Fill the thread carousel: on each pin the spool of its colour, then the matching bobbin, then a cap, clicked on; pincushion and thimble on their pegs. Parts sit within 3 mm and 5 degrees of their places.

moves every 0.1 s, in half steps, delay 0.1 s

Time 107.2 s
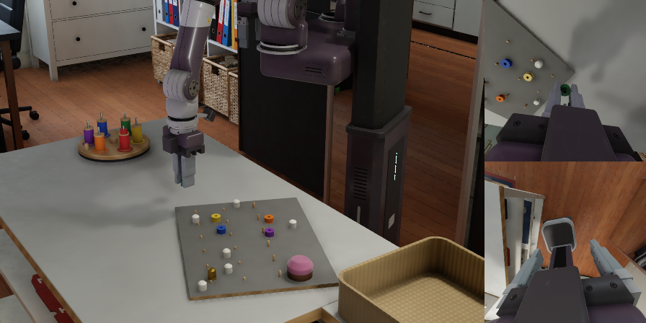C524 R513655820499600500549500587094e547539811 L472688637499600499438500578019e493571666

L454488602503514500500
L454490602503514500500
L454490602501516501500
L455488600501516501500
L455488600501516501500
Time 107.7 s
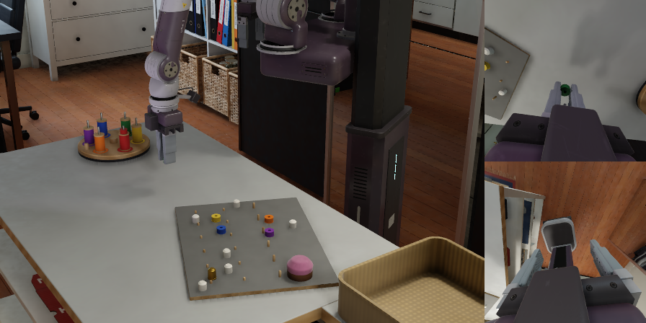C524 R512655820499600500549500587094e547539811 L459685665499600499449500586019e483565683

L455488600501516501500
L455490600503516500500
L455490603503516500500
L454490602501516501500
L455488600501516501500
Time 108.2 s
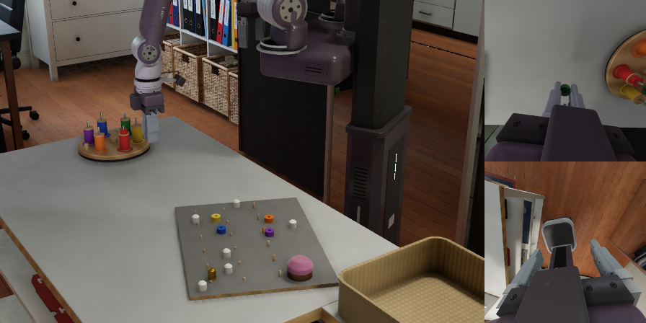C524 R512655820499600500549500587094e547539811 L447683692499600499463501593019e475563701

L455488600503516500500
L454488602501514499500
L454488602500514500500
L454490602501516501500
L454490602501516501500
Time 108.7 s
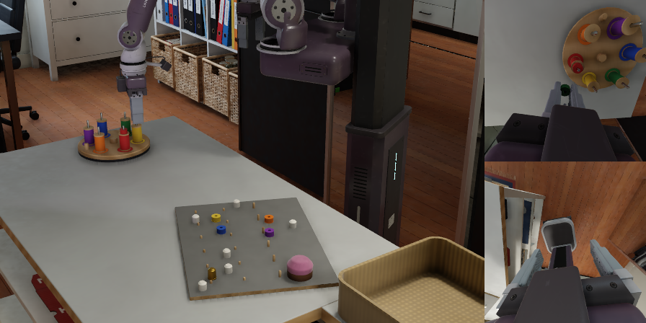C524 R512655820499600500549500587094e547539811 L434680719500600499476501597019e470564720

L455492600501516501500
L458496595503514500500
L460502586503512500500
L472510562501510501500
L486514536
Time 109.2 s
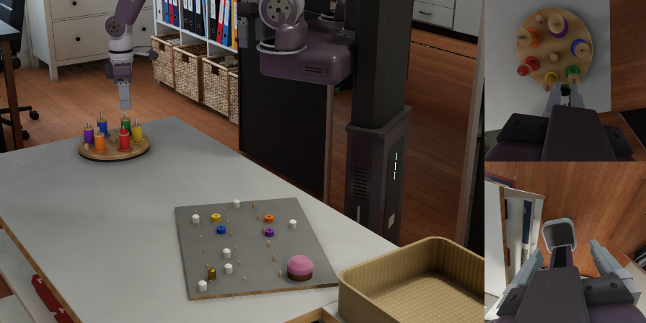C524 R512655820499600500549500587094e547539811 L423681742500600499488501599019e467570734

L495510514501502501500
hold
hold
hold
L501498501
hold
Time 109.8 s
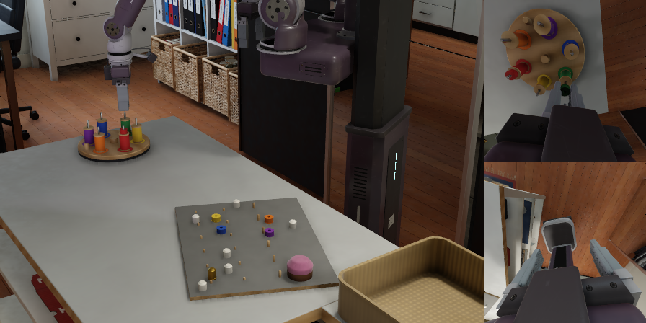C524 R512655820499600500549500587094e547539811 L422682744500600500489500599019e466572735

hold
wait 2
L504500498
L504504498
L503506500
L503506500
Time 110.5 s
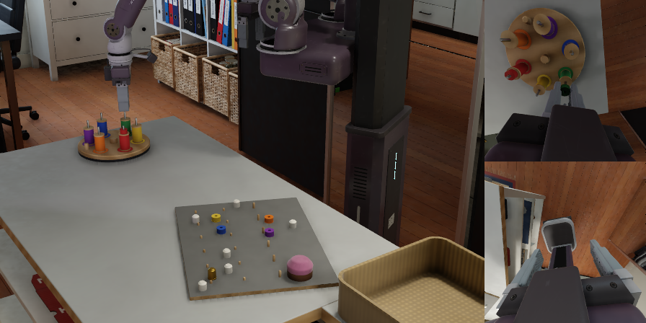C524 R512655820499600500549500587094e547539811 L423683744500600500489500599019e466573735

L503506500
L503506500
hold
hold
hold
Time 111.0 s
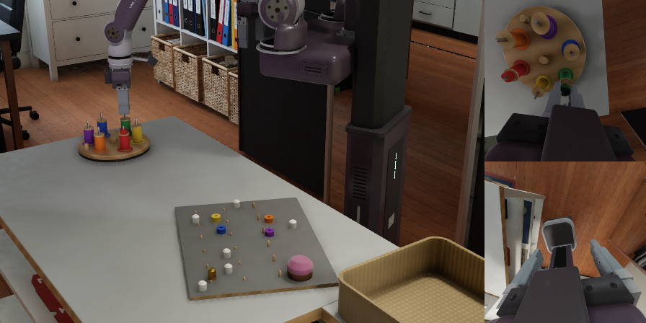C524 R512655820499600500549500587094e547539811 L422685744500600500489500599019e465574735

hold
L503506500
L503512500
L503514500
L503514500
L503508500
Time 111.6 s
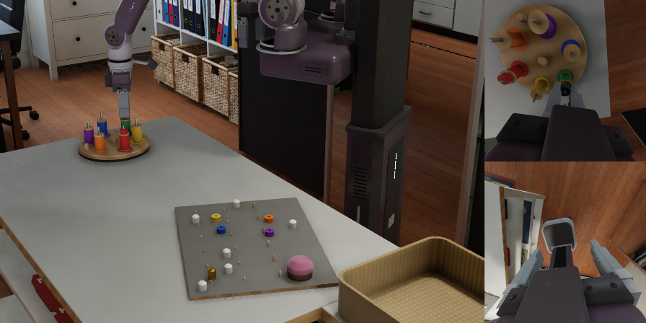C524 R512655820499600500549500587094e547539811 L422688744500600500489500599019e464576735

L503504500501502501510
hold
L501498499500500500500
hold
L503498500
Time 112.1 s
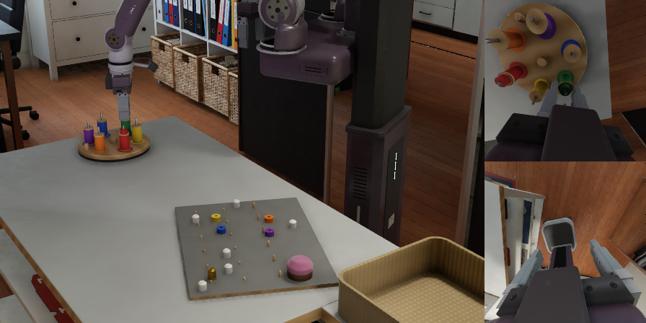C524 R512655820499600500549500587094e547539811 L422689744500600500490500599029e464577735

hold
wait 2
L503478500
L504458496
L519454468500498500500
L536462435
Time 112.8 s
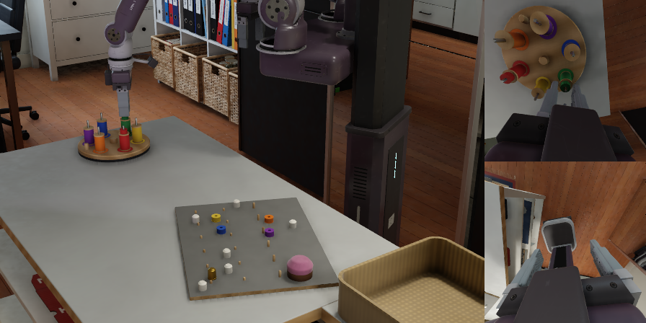C524 R512655820499600500549500587094e547539811 L423683743499600500489500599029e467570733

L548476416500498500500
L552490409500498500505
L554500408499496499500
L554502405
L554502405497498500500
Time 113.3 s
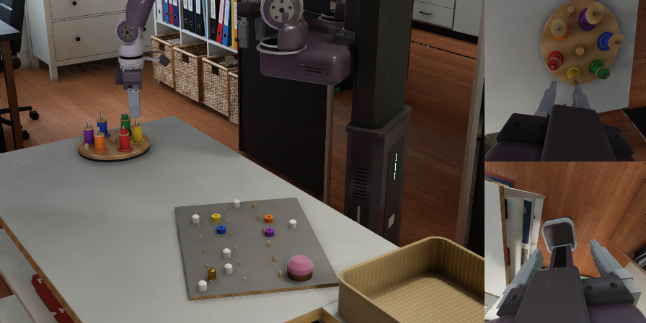C524 R512655820499600500549500587094e547539811 L436680720499600501487499599034e472562718

L554504408499498501500
L555504409
L555504406499496499500
L555504406
L552504406497498500500
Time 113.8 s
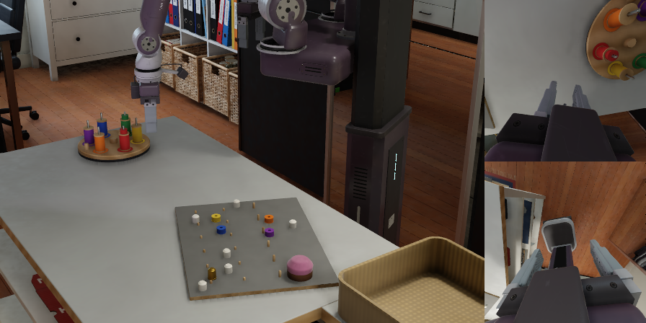C524 R512655820499600500549500587094e547539811 L450681694499600501484499599034e478560700

L555504406497498500500
L554504408499496499500
L554504408
L554504408497498500500
L554504408497498500500
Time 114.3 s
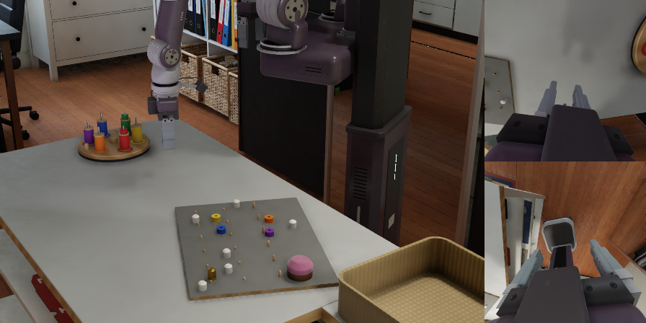C524 R512655820499600500549500587094e547539811 L464682669499600501482499598034e487561683

L552504406499496499500
L554504408
L555504406497498500500
L555506406497498500500
L554508405499496499500
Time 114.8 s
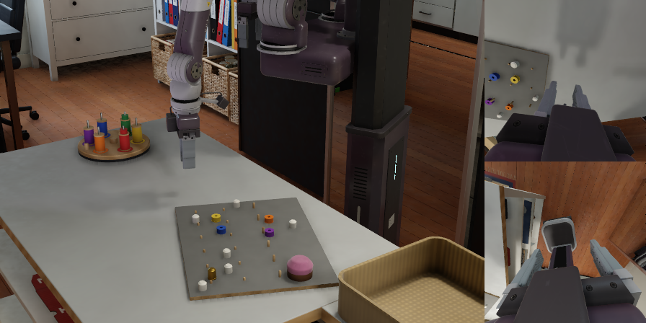C524 R512655820499600500549500587094e547539811 L478684643498600501480499598034e499566667

L551512408
L550522412499498499500
L546536422
L536544438497498500500
L521542463
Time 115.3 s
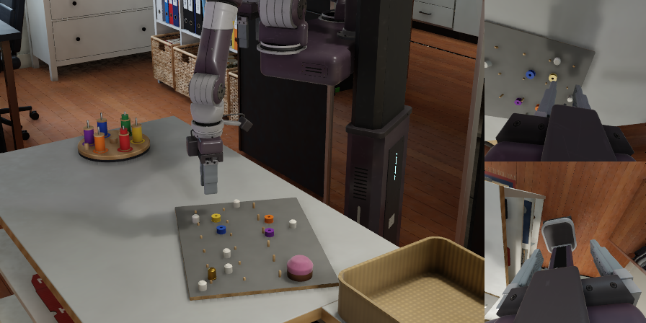C524 R513655820499600500549500587094e547539811 L491691620499600501478498597034e507577654

L511534486
L504518496
hold
L500498503499500499500
hold
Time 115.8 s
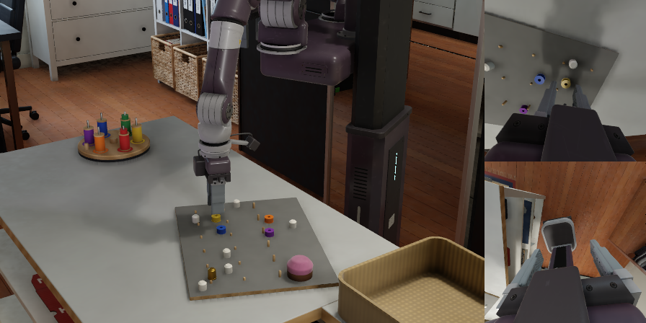C524 R513655820499600500549500587094e547539811 L493697617499600500477499597034e507582653

hold
L501516501
L500530503
L500530503
L500522503
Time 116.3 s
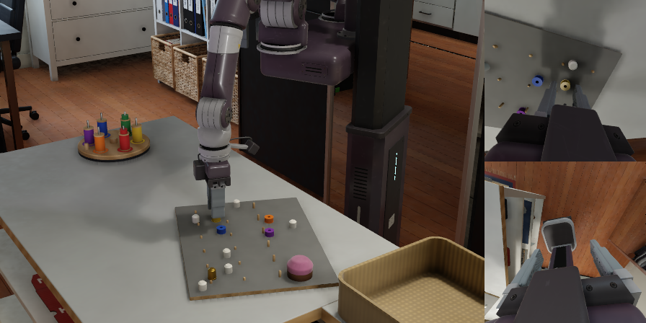C524 R513655820499600500549500587094e547539811 L493701617500600500477500597034e507586652

L501512501
hold
hold
L500496503499500499466
hold
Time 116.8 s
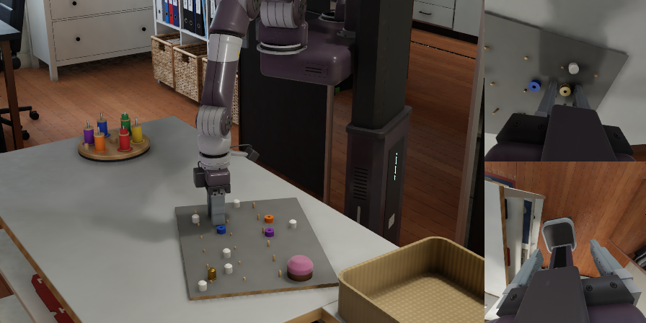C524 R513655820499600500549500587094e547539811 L493704617500600500477500597033e506587651

hold
hold
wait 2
L499480507
L492464517
L477460547
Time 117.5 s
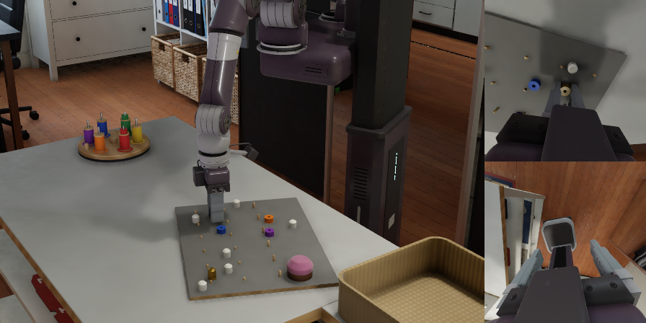C524 R513655820499600500549500587094e547539811 L493701618500600499477501597019e506584653

L463462575
L456468588501500501500
L451478594
L452484595
L453486593
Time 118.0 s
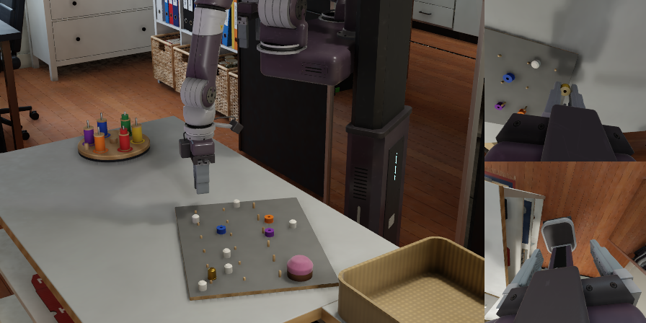C524 R513655820499600500549500587094e547539811 L481693639500600499477501597019e496572666

L452486592
L452486595501502501500
L453486593
L452486595
L451486594
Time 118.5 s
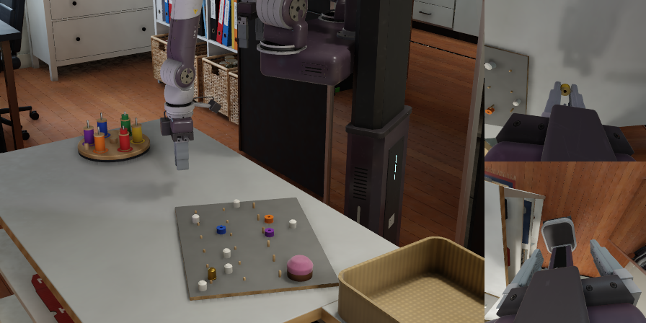C524 R512655820499600500549500587094e547539811 L468690664500600499478501597019e485566682

L451486594
L452488595
L453488593
L453486593
L452486595503502500500
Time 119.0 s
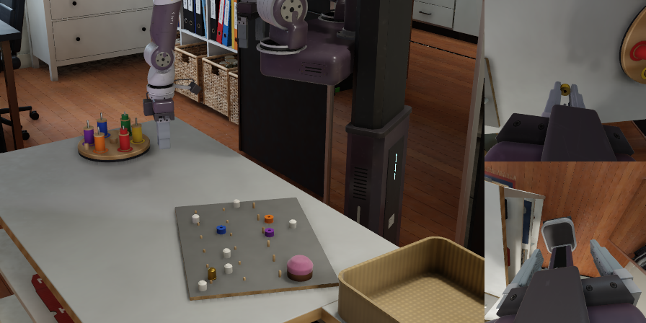C524 R512655820499600500549500587094e547539811 L455686690500600499478501597019e476564701

L452486595
L452486595
L451486594
L452486592
L456488588
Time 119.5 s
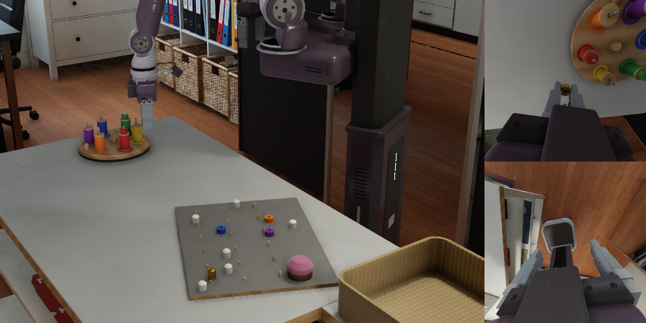C524 R512655820499600500549500587094e547539811 L441683715500600499478501598019e472564719

L461492579
L472496556
L483500536
L492502517
hold
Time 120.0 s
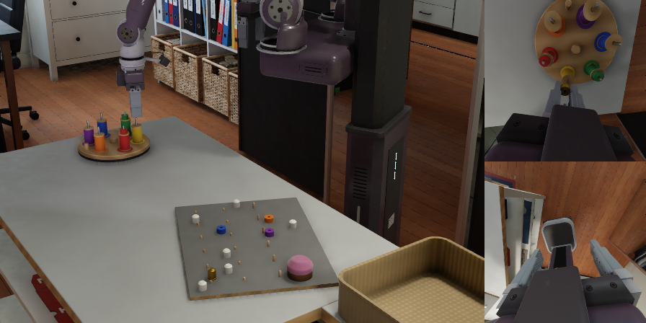C524 R512655820499600500549500587094e547539811 L433682731500600500479500598019e470566727

hold
hold
hold
L501500501
L501502501
L503504500
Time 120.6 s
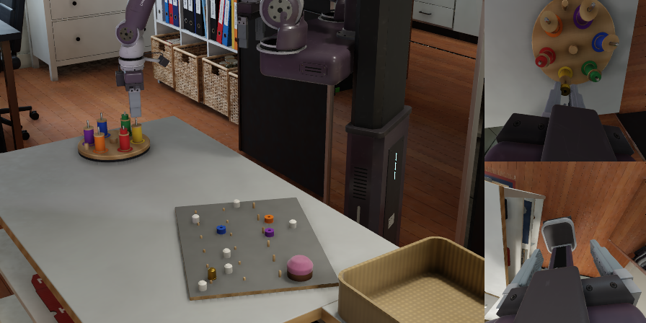C524 R512655820499600500549500587094e547539811 L433682731500600500478500598019e469567727

L503506500
L501508499
L501506499
L503502500
hold
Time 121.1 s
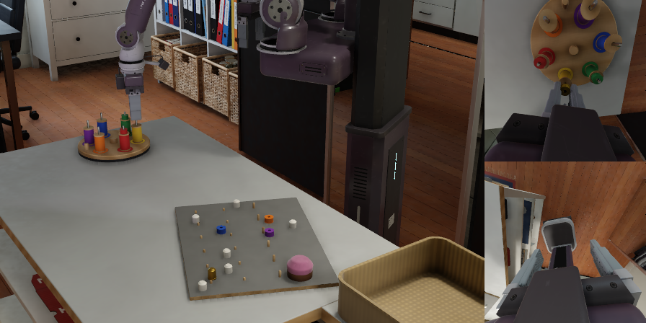C524 R512655820499600500549500587094e547539811 L433685731500600500478500598019e469568727

hold
hold
L501506501
L501512501
L501514499
L501512499
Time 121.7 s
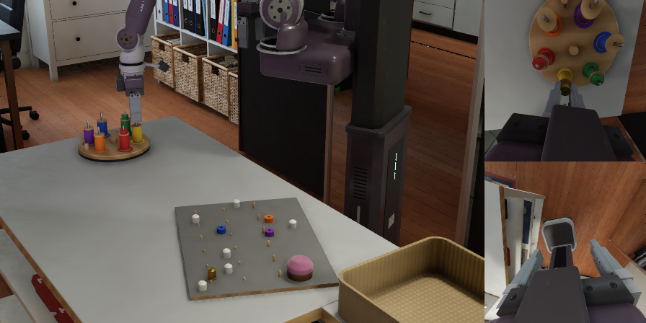C524 R512655820499600500549500587094e547539811 L432687731500600500478500598019e468570727

L501508499
L501504499500500500510
hold
hold
hold
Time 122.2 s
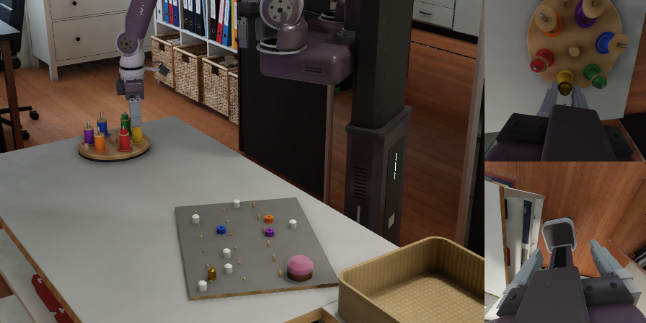C524 R512655820499600500549500587094e547539811 L432689731500600500478500598029e467571727

L504498501
hold
hold
hold
L503476500
L504458493500498500500
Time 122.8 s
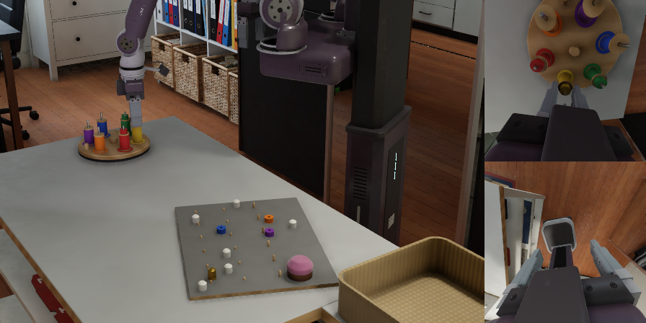C524 R512655820499600500549500587094e547539811 L433688731500600500478500598029e468570727

L521464460500486500500
L540480422500472500505
L549492406500464500500
L551500402500462500500
L552504401497462500500
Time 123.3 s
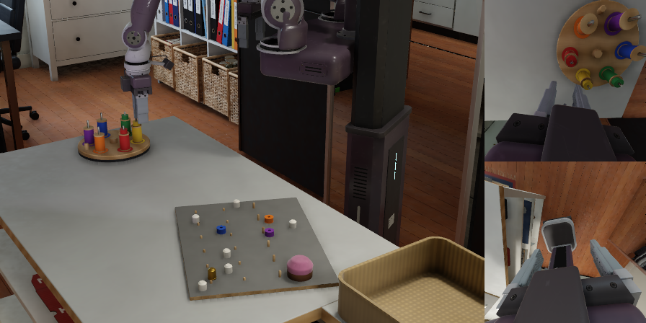C524 R513655820499600500549500587094e547539811 L441682714500600501458499591034e473563714

L551504402497462500500
L554504402500462500500
L552504401500462500500
L552504401499462499500
L554504402499462499500
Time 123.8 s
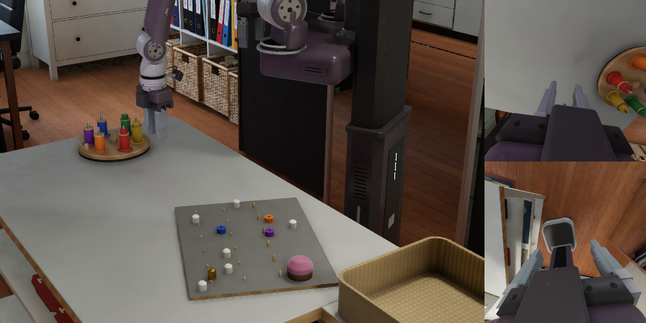C524 R512655820499600500549500587094e547539811 L454683687499600501428499570034e480562695

L554504402497462500500
L551504402497462500500
L551504402499464499500
L552504401499462499500
L554506402499462499500
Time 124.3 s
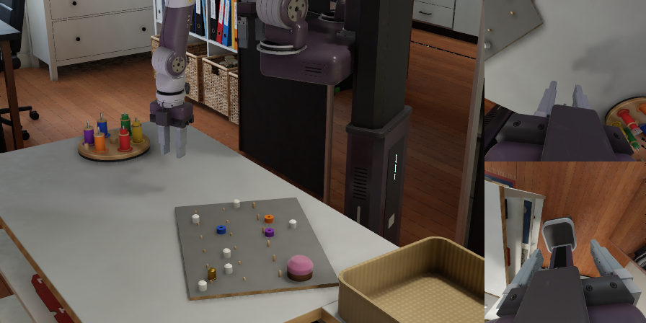C524 R512655820499600500549500587094e547539811 L468685660499600501409499541034e490565677

L552504401499462499500
L551504402499462499500
L551504402497462500500
L551504402497464500500
L551504399497462497500
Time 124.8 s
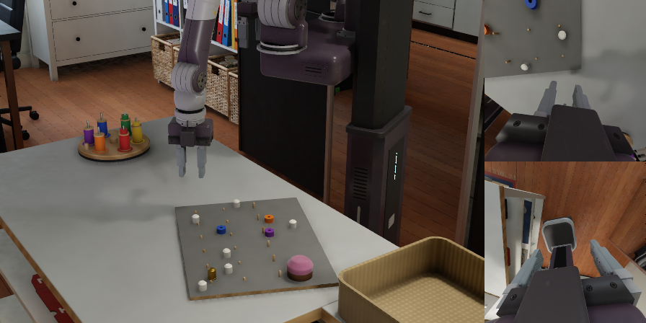C524 R513655820499600500549500587094e547539811 L481686633499600501400499505034e501570662

L552506401497462497500
L549510404499464499500
L545522411499466499500
L539534424499470499500
L524538454497482500500
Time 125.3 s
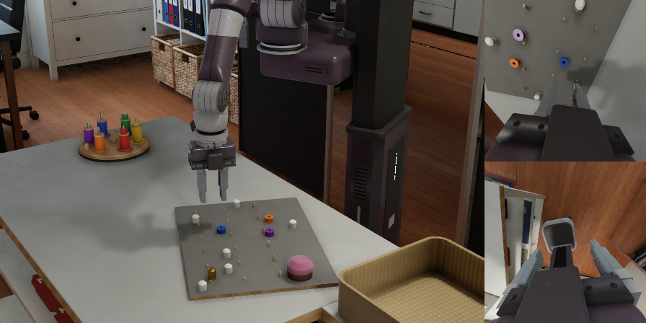C524 R513655820499600500549500587094e547539811 L494691608500600501404500472034e510584650

L512532481497492500500
L504518496
hold
hold
L500498500
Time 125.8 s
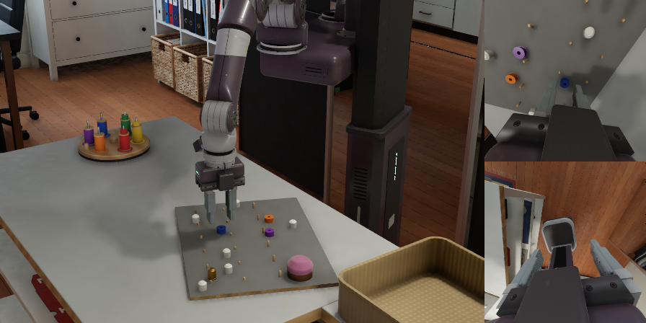C524 R513655820499600500549500587094e547539811 L497696603500600500406500466034e511588648

L500502500
L501516501
L503528503
L501530501
L501524501
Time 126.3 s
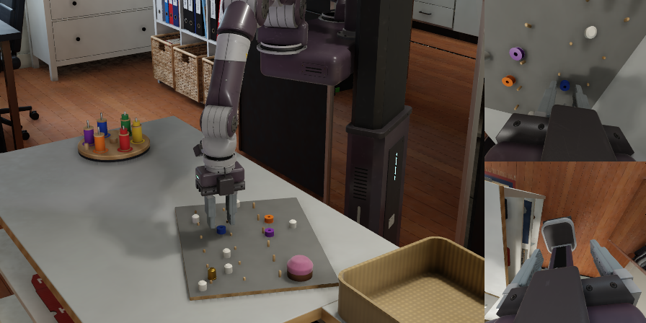C524 R513655820499600500549500587094e547539811 L497701603500600500406500466034e510593647

L501510501
hold
L500498503
L500498503500500500466
hold
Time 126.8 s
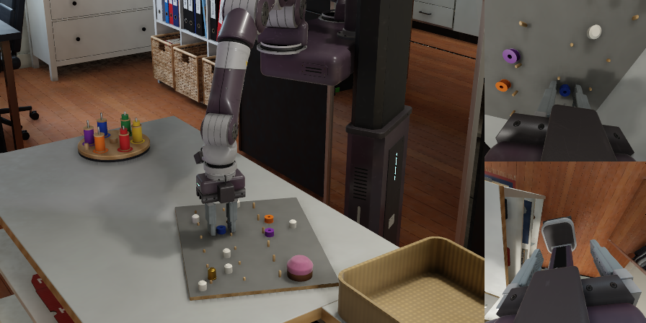C524 R513655820499600500549500587094e547539811 L497704603500600500406500466033e510594647

hold
hold
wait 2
L497478506500502500500
L492458514500504500500
L476450540500514500500
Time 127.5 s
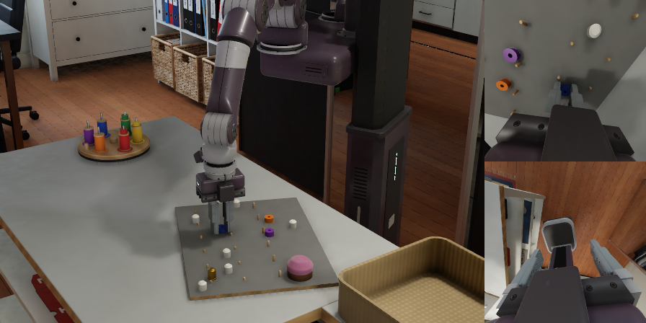C524 R513655820499600500549500587094e547539811 L496700604500600500406500467019e510590648

L458450568500524500500
L447460582500530500500
L443474590503532500500
L442484591503532500500
L442488591501532501500
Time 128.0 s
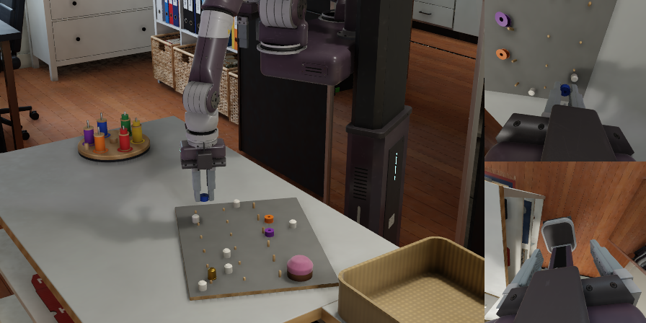C524 R513655820499600500549500587094e547539811 L484691623500600499400500491019e500575659

L442488591501534501500
L441488592501534501500
L442488594501532501500
L442488591501532501500
L442490591501534501500
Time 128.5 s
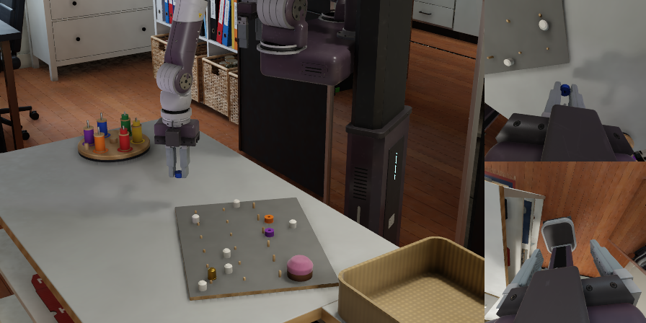C524 R513655820499600500549500587094e547539811 L467688648500600499402500522019e488569674

L443490592503534500500
L443490592501534499500
L442490591500532500500
L441488592501532501500
L442488594501534501500
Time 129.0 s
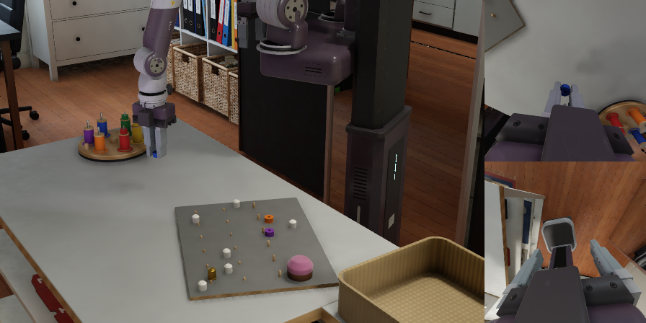C524 R512655820499600500549500587094e547539811 L451685673500600499414501551019e478566691

L442488591501534501500
L442488591501534501500
L442490591503534500500
L441490592501534501500
L443488592501532501500
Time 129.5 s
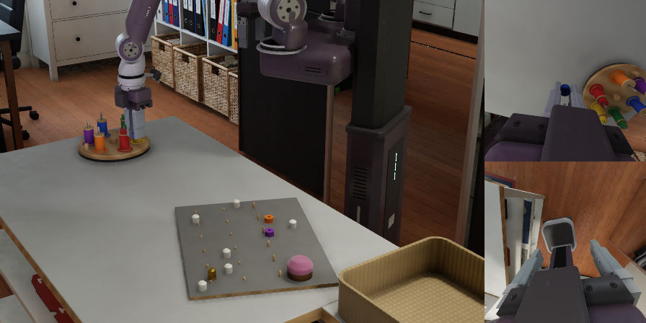C524 R512655820499600500549500587094e547539811 L435683697500600499434501575019e470567708

L443488592501532501500
L443490592501534501500
L443490592503534500500
L442490591503534500500
L442492591501532501500
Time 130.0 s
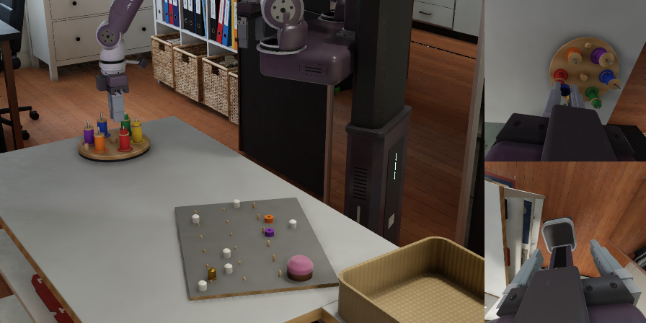C524 R512655820499600500549500587094e547539811 L419680722501600500461500592019e465572723

L446496587501530501500
L452502578501528501500
L465510555501520501500
L481514532500512503500
L493510513
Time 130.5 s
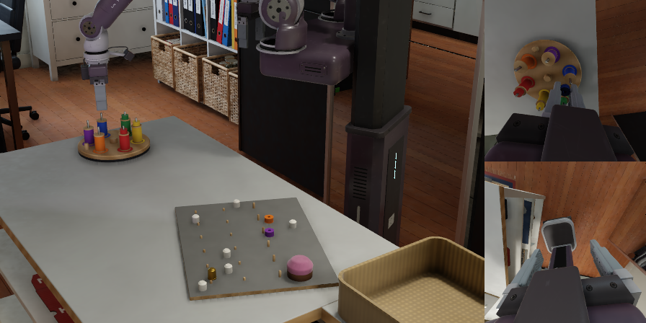C524 R512655820499600500549500587094e547539811 L407681741501600500484500599019e460582733

hold
hold
hold
L503500500
L503504500
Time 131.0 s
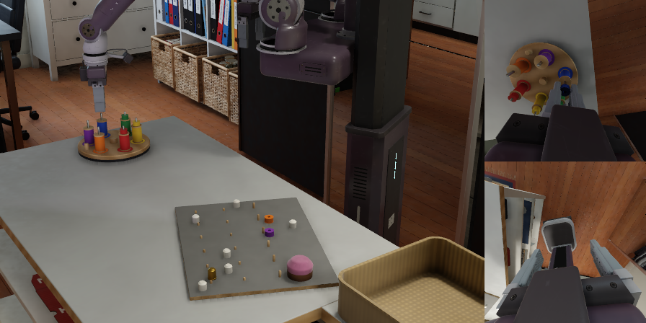C524 R512655820499600500549500587094e547539811 L406682742500600500485500599019e460582733

L503506500
L503506500
L503506500
L501506501
hold
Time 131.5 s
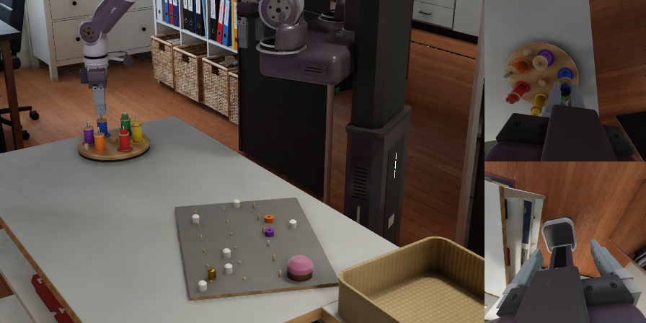C524 R512655820499600500549500587094e547539811 L406684742500600500485500599019e459584733

hold
hold
L503504500
L503512500
L503514500
L503512500500500500500
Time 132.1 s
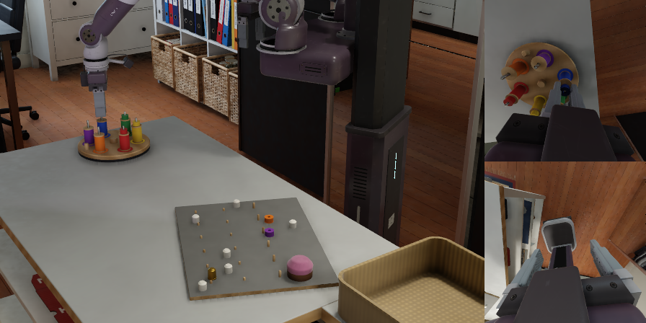C524 R512655820499600500549500587094e547539811 L406687742500600500485500599019e459586733

L503508500
L503504500500500500510
hold
hold
hold
